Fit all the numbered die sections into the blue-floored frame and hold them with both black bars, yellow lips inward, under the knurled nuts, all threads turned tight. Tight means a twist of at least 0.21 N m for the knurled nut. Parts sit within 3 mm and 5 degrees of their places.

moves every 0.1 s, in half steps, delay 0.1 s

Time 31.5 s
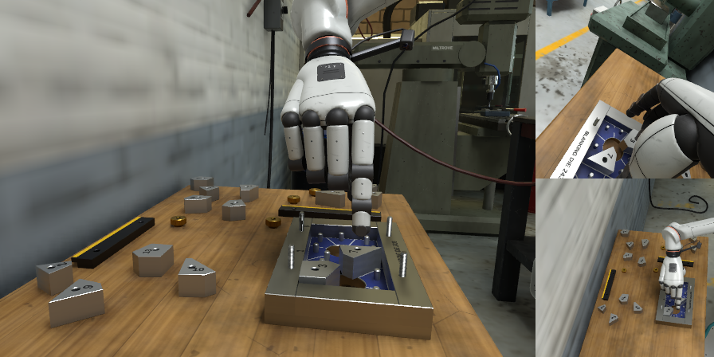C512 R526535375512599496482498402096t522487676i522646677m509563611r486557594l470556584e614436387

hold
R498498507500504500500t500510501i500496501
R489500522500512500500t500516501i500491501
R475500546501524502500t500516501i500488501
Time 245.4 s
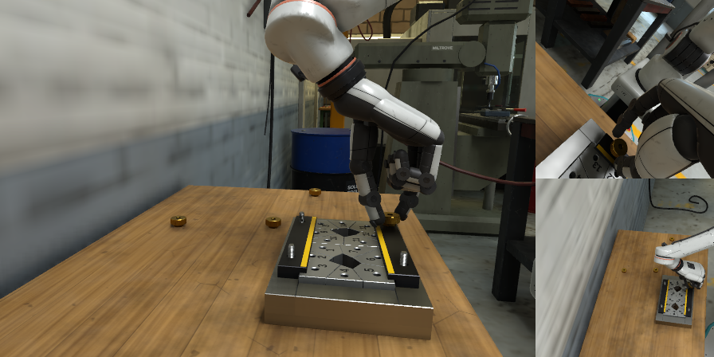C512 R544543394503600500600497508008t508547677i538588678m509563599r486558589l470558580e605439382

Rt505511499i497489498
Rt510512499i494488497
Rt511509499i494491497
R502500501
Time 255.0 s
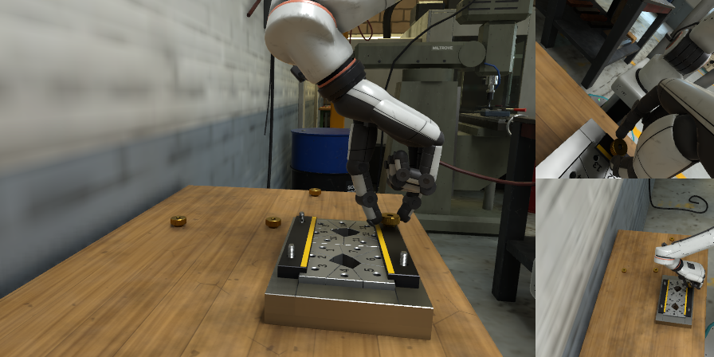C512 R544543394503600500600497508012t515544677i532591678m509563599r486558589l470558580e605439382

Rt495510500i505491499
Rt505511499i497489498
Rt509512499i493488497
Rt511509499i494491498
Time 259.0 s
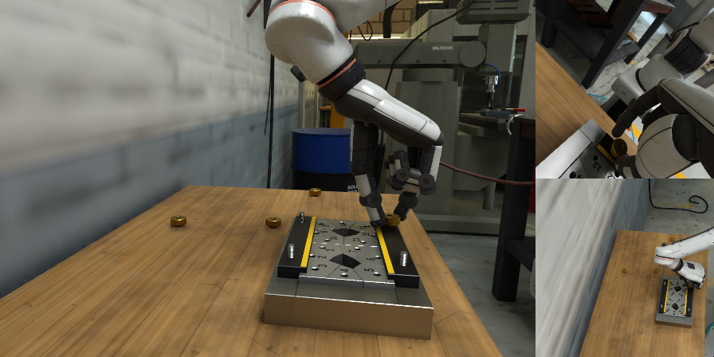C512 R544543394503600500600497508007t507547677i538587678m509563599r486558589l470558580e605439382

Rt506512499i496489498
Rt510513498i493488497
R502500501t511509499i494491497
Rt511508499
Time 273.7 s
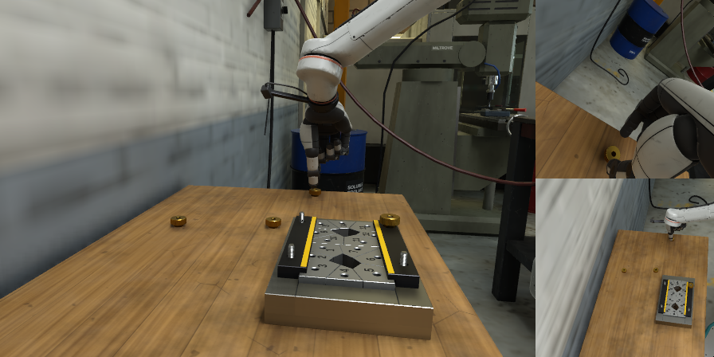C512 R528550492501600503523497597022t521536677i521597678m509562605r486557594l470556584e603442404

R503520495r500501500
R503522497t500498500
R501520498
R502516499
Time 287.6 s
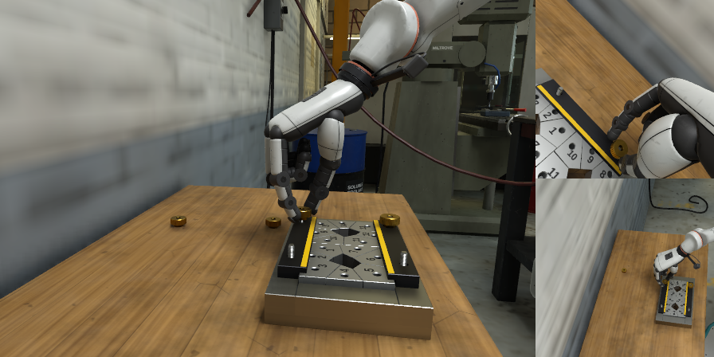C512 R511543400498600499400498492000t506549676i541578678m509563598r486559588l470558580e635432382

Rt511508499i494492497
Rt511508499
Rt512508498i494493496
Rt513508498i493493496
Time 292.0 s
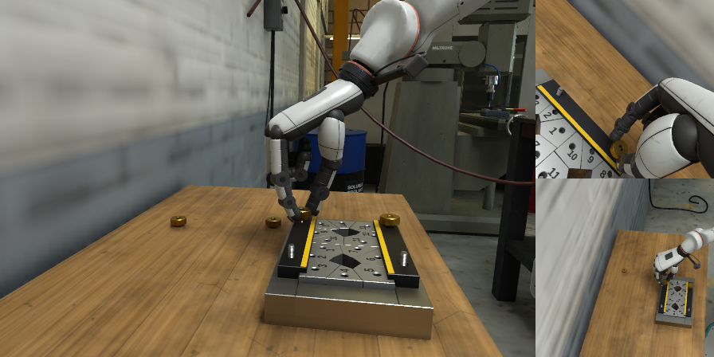C512 R511543400498600499400498492004t510547677i536581679m509563598r486559588l470558580e635432382

Rt514511496i491490496
Rt513513496i492489496
Rt511514496i495487496
Rt508515496
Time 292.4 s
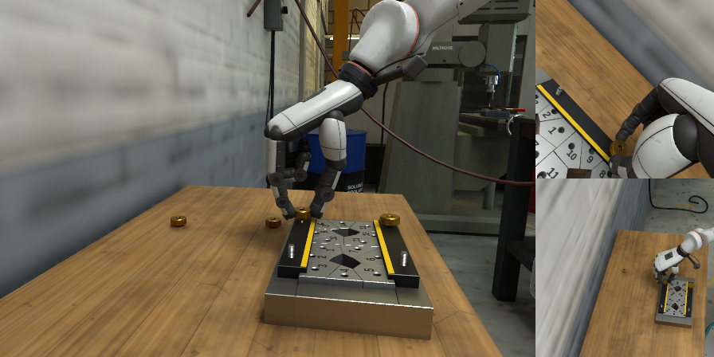C512 R511543401498600499400498492010t522543677i524585679m509563598r486559588l470558580e634432382

Rt503500499i498501499
Rt502497499i499504499
Rt500496499
Rt494498500i506502500
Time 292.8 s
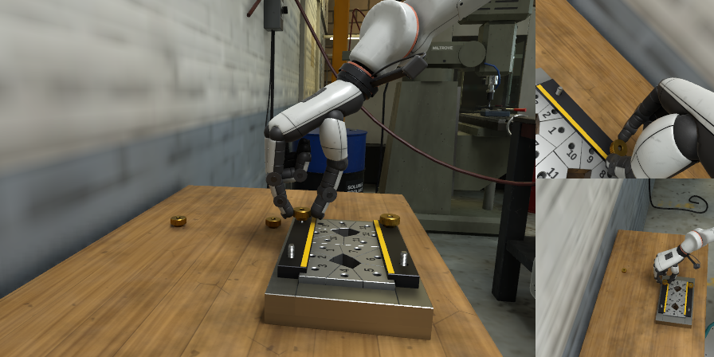C512 R511543401498600499400498492013t526541676i522588678m509563598r486559588l470558580e634432382

Rt485502500i514498500
Rt481507500i518494500
Rt485510500i514491500
Rt495510500i505491500
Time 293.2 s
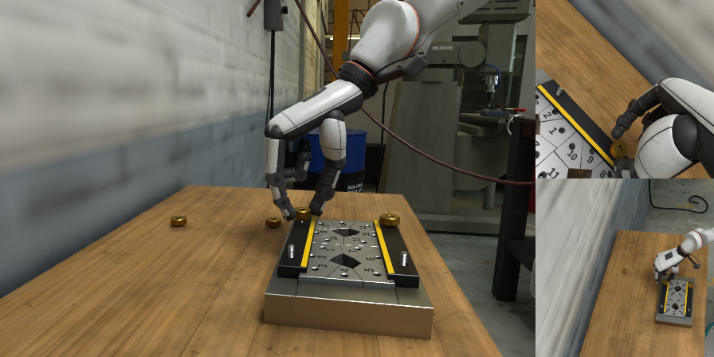C512 R511543400498600499400498492009t509544676i539585678m509563598r486559588l470558580e635432382

Rt504511499i496489498
Rt509512498i492487496
Rt511509499i494491497
R500500500t511508499i495492497
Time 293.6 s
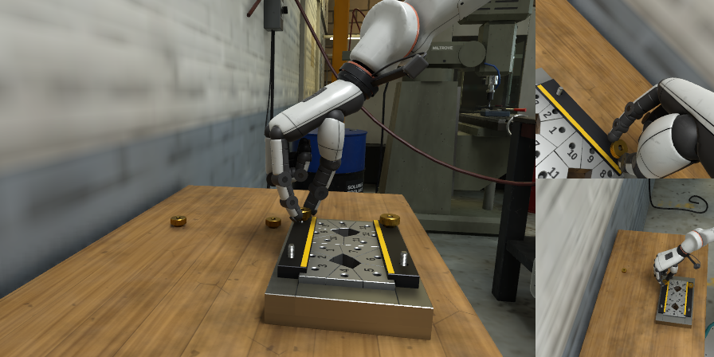C512 R511543401498600499400498492000t506550676i539577678m509563598r486559588l470558580e635432382

Rt512507499i494493497
Rt513508498i493493496
Rt514509497i492492496
Rt515510497i492491496
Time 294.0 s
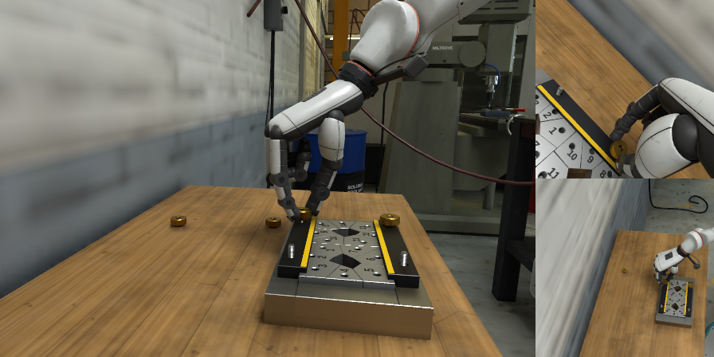C512 R511543400498600499400498492004t511547677i535581678m509563598r486559588l470558580e634432382

Rt515511496i492490496
Rt514513496i494488496
Ri496487496
Rt506501499i497500499
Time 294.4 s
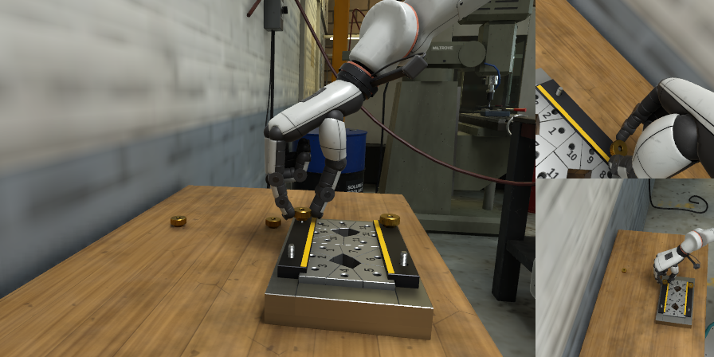C512 R511543401498600499400498492011t522542677i524586679m509563598r486559588l470558580e634432382

Rt503499499i498502499
Rt502497499i500503499
Rt497498500i503502500
Rt488500500i511500500
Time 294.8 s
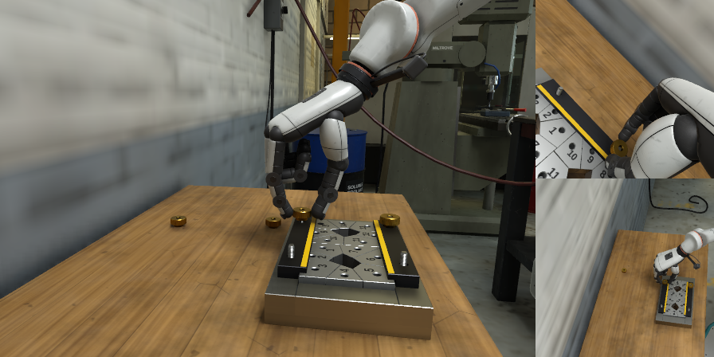C512 R511543400498600499400498492014t526540676i522589678m510563598r486559588l470558580e634432382

Rt481505500i517495500
Rt482509500i517491500
Rt491510500i509491500
Rt501511499i499490498
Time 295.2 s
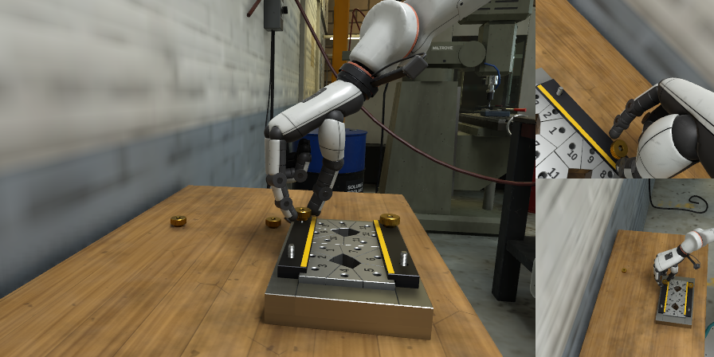C512 R511543400498600499400498492006t506546676i542583678m509563598r486559588l470558580e634432382

Rt509512499i493488497
Rt510513498i492488496
Rt511509499i494492498
Rt512508499i494493497
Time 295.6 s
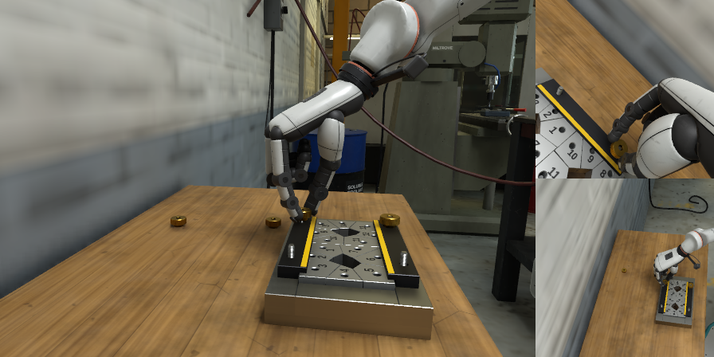C512 R511543400498600499400498492000t506550677i538577678m509563598r486559588l470558580e634432382

Rt513508498i494493496
Rt514509497i493493496
Rt514510496i492492496
Rt514511496i492491496
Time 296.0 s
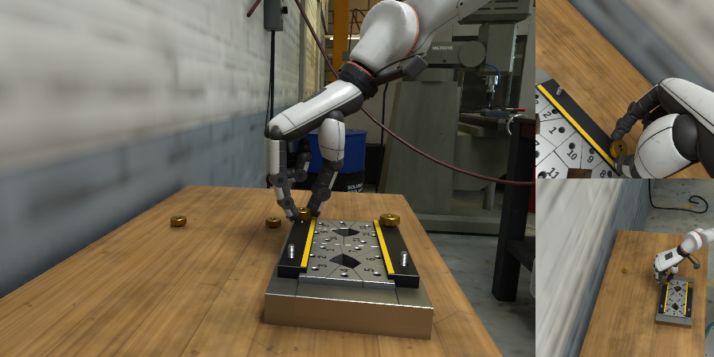C512 R511543401498600499400498492006t513545677i533582678m509563598r486559588l470558580e634432382

Rt512513496i493489496
Rt511514496
hold
Rt504499499i498502499
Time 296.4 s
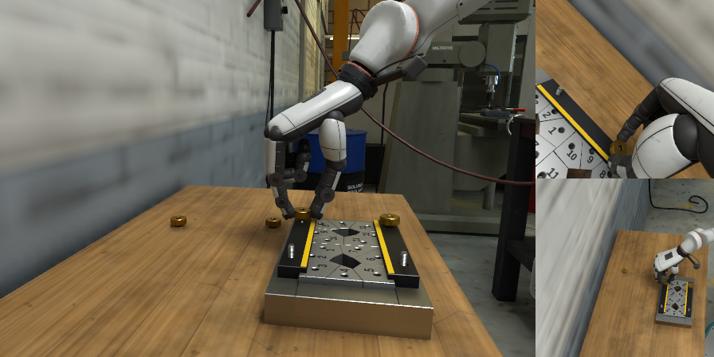C512 R511543401498600499400498492010t524543677i523585679m509563598r486559588l470558580e634432382

Rt503496499i499504499
Rt500497499
Rt491498500i507502500
Rt483503500i515497500
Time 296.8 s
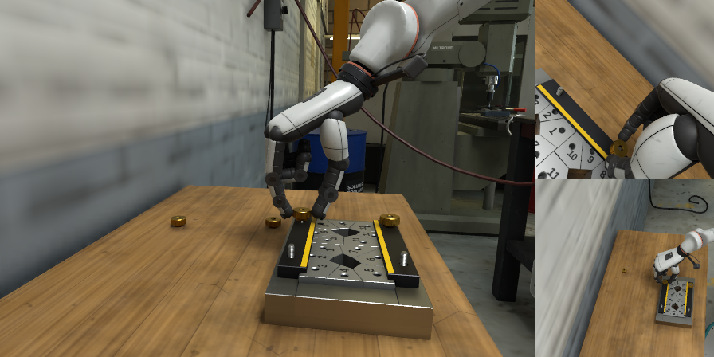C512 R511543400498600499400498492015t526540676i522589678m509563598r486559588l470558580e634432382

Rt481508500i518493500
Rt487510500i512491500
Rt497510500i503490499
Rt506511499i495488498
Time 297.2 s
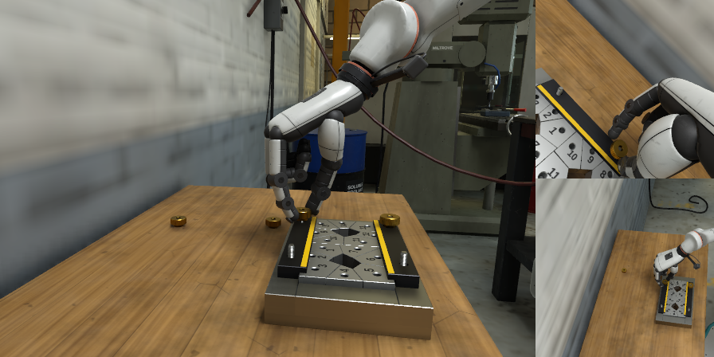C512 R511543400498600499400498492003t505548676i542581678m509563598r486559588l470558580e634432382

Rt510513499i493488497
Rt511509499i494492497
Rt511508499i494492497
Rt512508498i493492496
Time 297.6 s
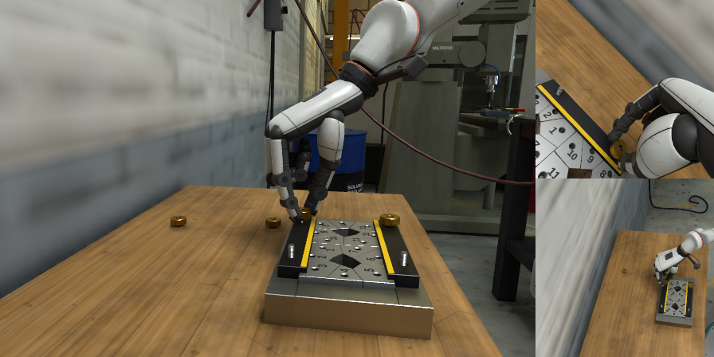C512 R511543400498600499400498492000t507550677i539578678m509563598r486559588l470558580e635432382

Rt514508497i493492496
Rt515509497i492492496
Rt515511496i492491495
Rt514513496i492489496
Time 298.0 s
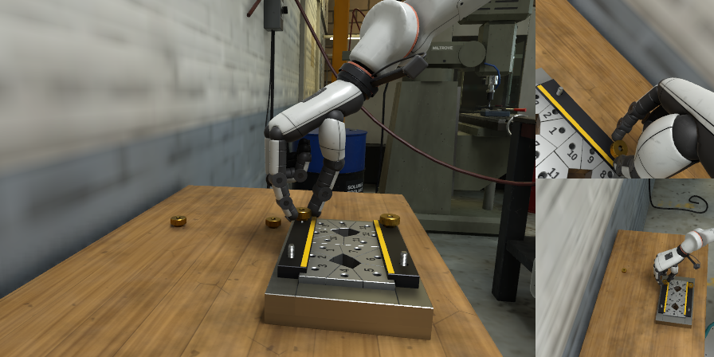C512 R511543400498600499400498492008t514544677i532583679m509563598r486559588l470558580e634432382

Rt511514496i494487496
Rt509515496
Rt503500499i498500499
Rt502497499i500503499
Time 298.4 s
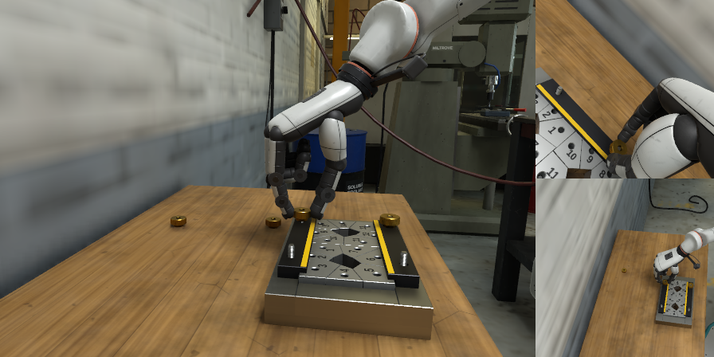C512 R511543401498600499400498492010t526543677i522585679m509563598r486559588l470558580e634432382

Rt501497499i500504499
Rt495498500i504503500
Rt486501500i512499500
Rt480506500i517494500
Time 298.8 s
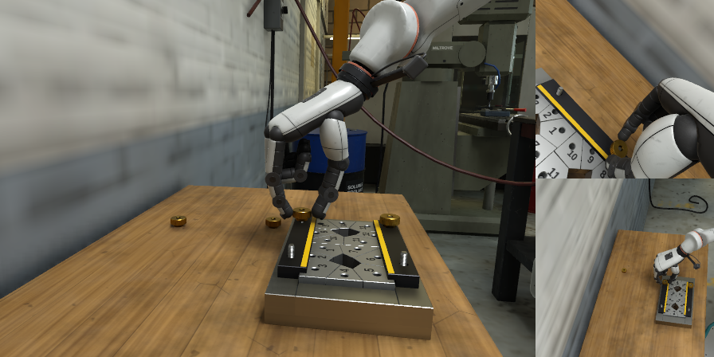C512 R511543400498600499400498492015t523540676i525589678m509563598r486559588l470558580e634432382

Rt483509500i515491500
Rt493510500i507491500
Rt503511499i498490498
Rt509512499i493488497
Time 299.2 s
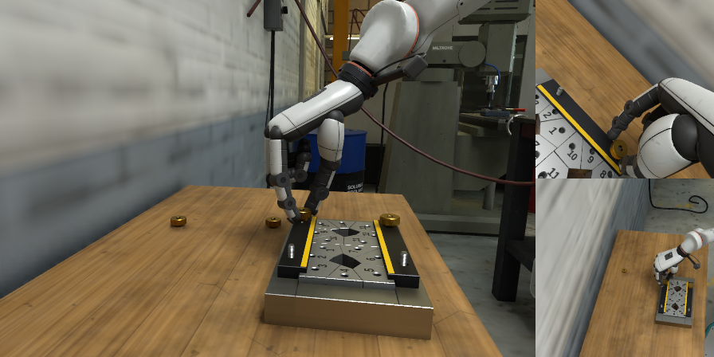C512 R511543400498600499400498492001t505549676i542579678m509563598r486559588l470558580e634432382

Rt512509499
Ri495492497
Rt512508499i494493497
Rt513508498i493493496
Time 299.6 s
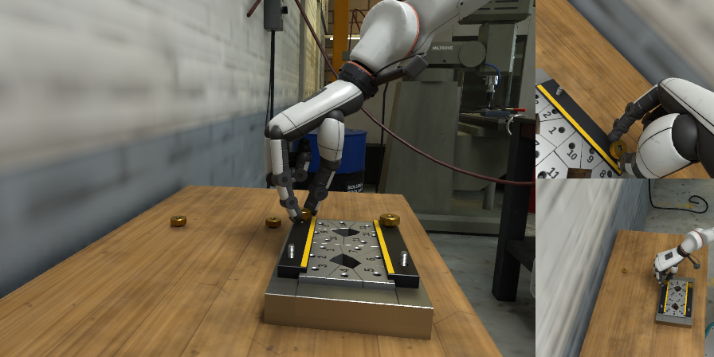C512 R511543401498600499400498492000t508549677i538578678m509563598r486559588l470558580e634432382

Rt514508497i492493496
Rt515509496i492491495
Rt515511496i492490496
Rt514513496i494488496
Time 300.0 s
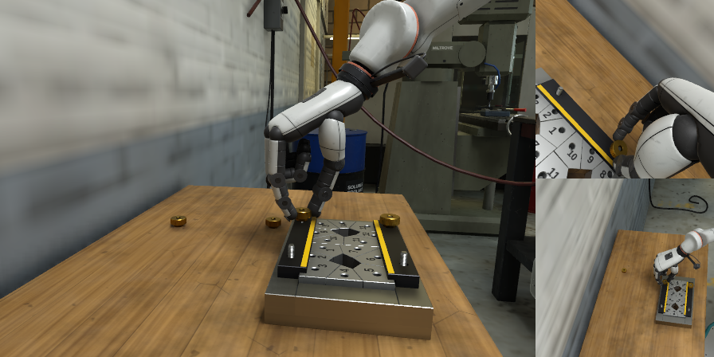C512 R511543400498600499400498492008t515544677i530584678m509563598r486559588l470558580e634432382

Rt512514496i496487496
Rt507502499i497499499
Rt504499499i498502499
Rt502497499i499503499
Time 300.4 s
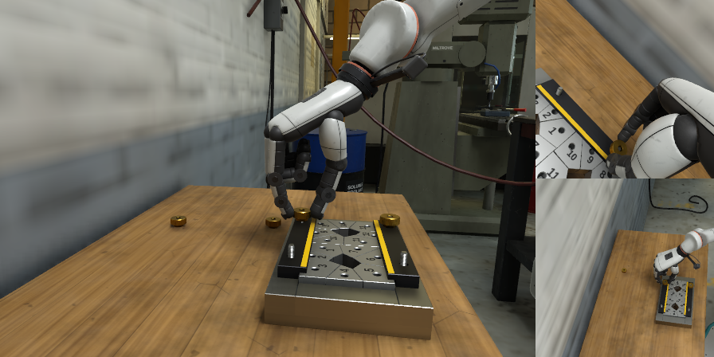C512 R511543400498600499400498492011t526542677i522587679m509563598r486559588l470558580e634432382

Rt498497500i502502500
Rt489499500i509500500
Rt482504500i516496500
Rt481509500i517492500
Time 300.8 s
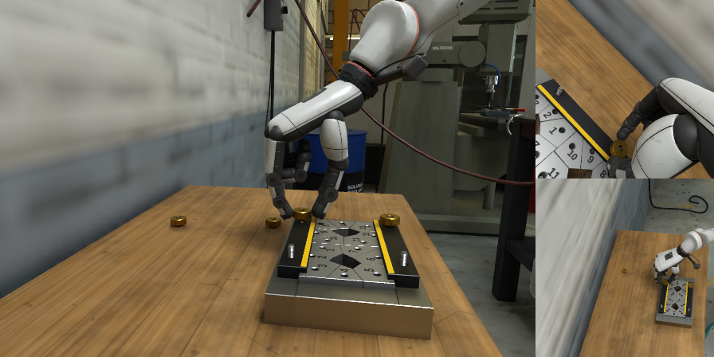C512 R511543400498600499400498492015t519540676i528589678m509563598r486559588l470558580e634432382

Rt489510500i511491500
Rt499510500i501490499
Rt507512499i494488497
Rt510513498i492488496
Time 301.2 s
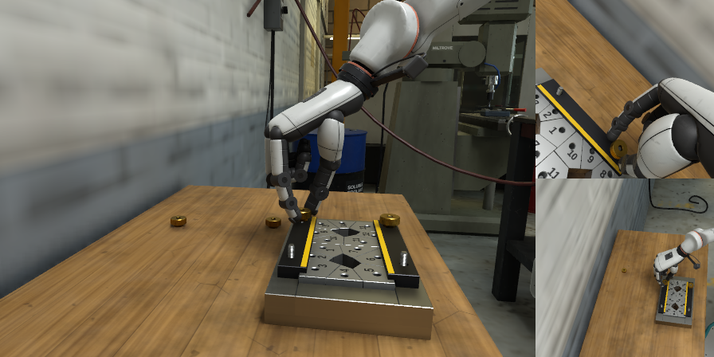C512 R511543401498600499400498492000t505549677i541577678m509563598r486559588l470558580e634432382

R500500500t511509499i494492497
Rt512508498
Rt513508498i494493497
Rt514509497i493493496
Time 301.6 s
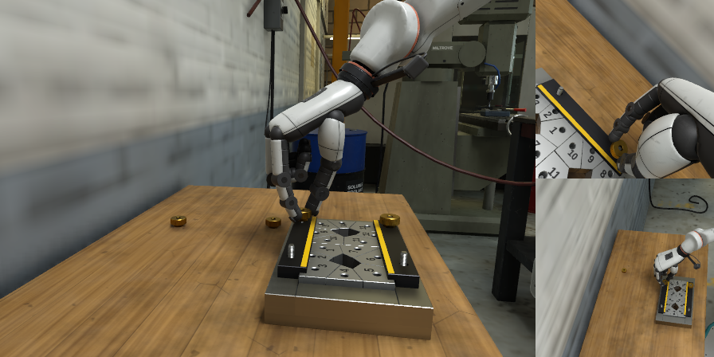C512 R511543400498600499400498492002t508548677i538578678m509563598r486559588l470558580e635432382

Rt514510497i491492496
Rt514512496i492491495
Rt513513496i493489496
Rt511514496i495488496
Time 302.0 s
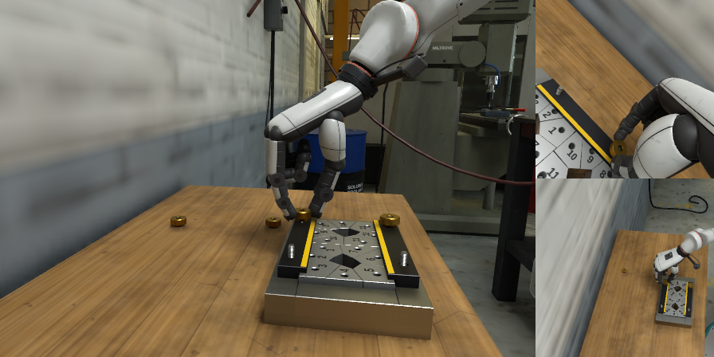C512 R511543401498600499400498492009t519544677i528584678m509563598r486559588l470558580e634432382

Rt509515496
Rt504500500i498501500
Rt502497499i499504500
Rt500496499
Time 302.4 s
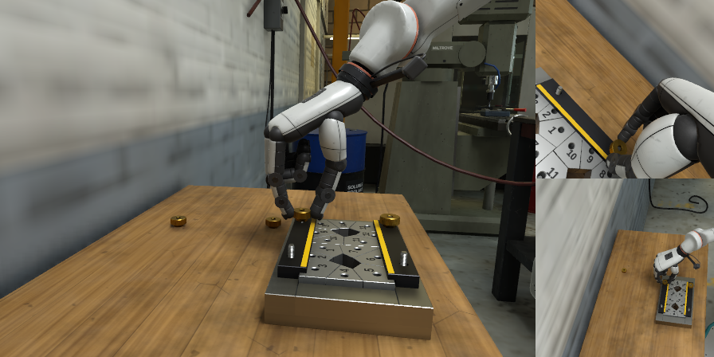C512 R511543401498600499400498492011t525542677i522586679m509563598r486559588l470558580e634432382

Rt494498499i506502499
Rt485502500i514498500
Rt481507500i518494500
Rt485510500i513491500
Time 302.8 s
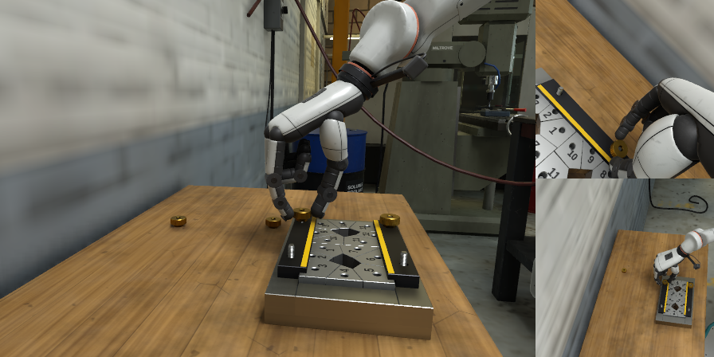C512 R511543400498600499400498492013t515541676i533588678m509563598r486559588l470558580e634432382

Rt495510500i505491499
Rt504511499i496489497
Rt510512499i493488497
Rt511509499i494491497
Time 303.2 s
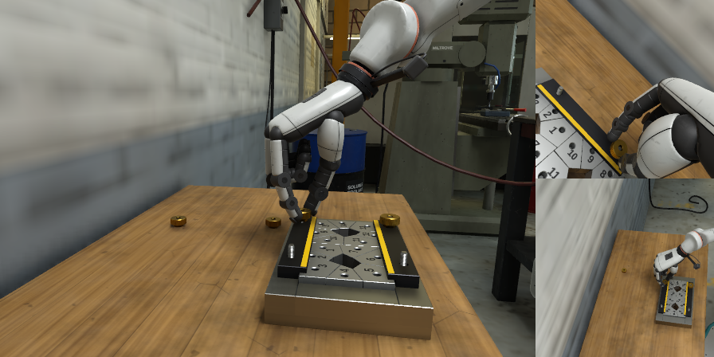C512 R511543400498600499400498492000t506550676i540577677m509563598r486559588l470558580e634432382

Rt511508499i494492497
Rt512508498
Rt513508497i493493496
Rt514509497i492492496
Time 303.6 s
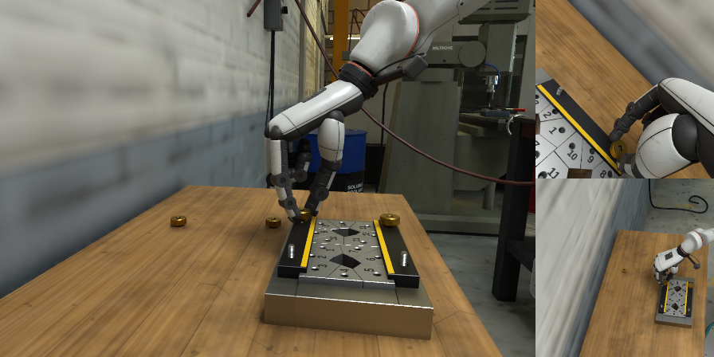C512 R511543400498600499400498492002t509548677i537579678m509563598r486559588l470558580e634432382

Rt515510497i491491496
Rt515512497i492490496
Rt514514496i494488496
hold
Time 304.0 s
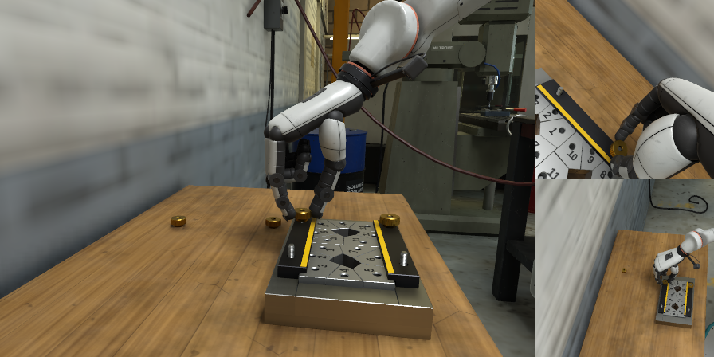C512 R511543400498600499400498492011t520543677i526585679m509563598r486559588l470558580e634432382

Rt505501499i498500500
Rt502498499i499502499
Rt501497499i499503499
Rt496498499i502503499
